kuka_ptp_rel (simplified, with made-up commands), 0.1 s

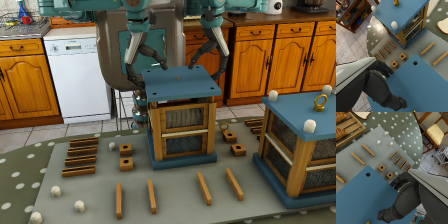R joints 110 12 -93 78 103 -94 156, 514 -6 296, -1 58 -81, -2 -81 -58, 70, tips 15 4 124, 21 90 126, 4 89 125. L joints 106 33 -86 89 95 -102 146, 517 151 296, -3 -54 -84, 1 -84 54, 70, tips 15 -4 125, 21 -89 126, 4 -89 125. Torso joints 298. Base. Camera 1286 -86 591, -87 14 -48, 17 98 -3

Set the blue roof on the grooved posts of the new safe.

R: PTP_REL {A1 0.00, A2 0.26, A3 -0.25, A4 1.10, A5 -0.71, A6 0.62, A7 0.89}
R: GRIP(54.9)
R: SET_index({index_x 0.6, index_y -1.1, index_z 0.3})
L: PTP_REL {A1 -0.26, A2 0.59, A3 -0.04, A4 1.24, A5 -0.74, A6 0.86, A7 0.48}
L: GRIP(55.7)
